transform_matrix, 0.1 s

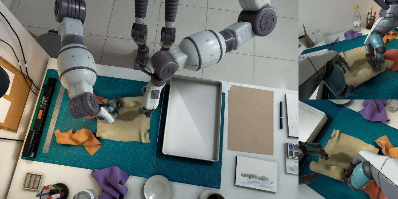R 663 -104 45, -74 18 -64, 67 10 -74, 8, tips 22 45 152, 30 66 153, 6 81 155. L 640 18 49, -11 -30 -95, -97 -15 17, 53, tips 21 -22 153, 30 -95 155, 6 -95 155. Base. Camera 924 78 1038, -29 -3 -96, -14 99 1
right matrix: 0.071 0.666 -0.742 0.663 0.978 0.100 0.183 -0.104 0.196 -0.739 -0.644 0.045; gripper: 0.008; thumb: 0.022 0.045 0.152; index: 0.030 0.066 0.153; middle: 0.006 0.081 0.155
left matrix: 0.197 -0.974 -0.114 0.640 -0.940 -0.154 -0.304 0.018 0.279 0.167 -0.946 0.049; gripper: 0.053; thumb: 0.021 -0.022 0.153; index: 0.030 -0.095 0.155; middle: 0.006 -0.095 0.155
base: 0.000 0.000 0.000

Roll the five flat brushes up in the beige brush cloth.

right matrix: 0.072 0.665 -0.743 0.663 0.978 0.099 0.183 -0.105 0.195 -0.740 -0.643 0.044; gripper: 0.000; thumb: 0.022 0.050 0.151; middle: 0.006 0.077 0.154
left matrix: 0.153 -0.988 0.034 0.638 -0.946 -0.156 -0.284 0.017 0.285 0.012 -0.958 0.048; gripper: 0.055; thumb: 0.021 -0.021 0.153
